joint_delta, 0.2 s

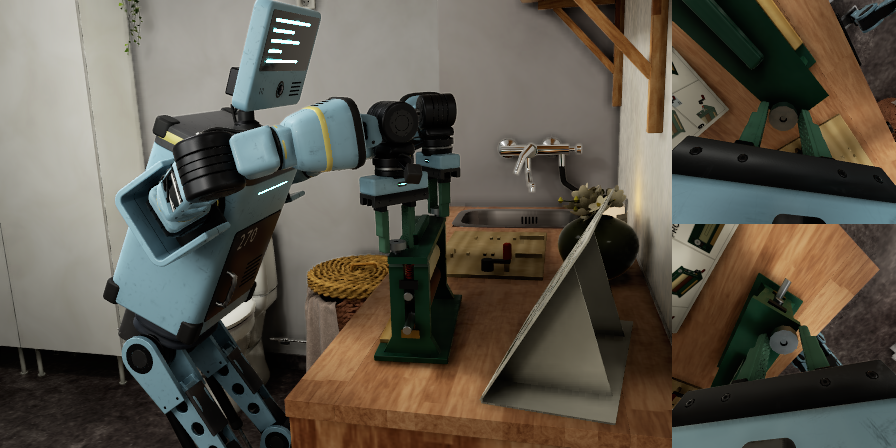R joints 146 50 -106 91 -70 97 82, 521 -314 1098, 0 1 -100, -67 -74 -1, 39. L joints 130 3 -83 65 -81 103 -79, 546 -12 1096, 0 0 -100, -61 79 0, 39. Torso joints 415. Base. Camera 775 -1418 1381, -30 93 -21, 95 30 -6

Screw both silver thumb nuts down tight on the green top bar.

R503498506496501509235500 L513500491499511497764500 T497 B500500500
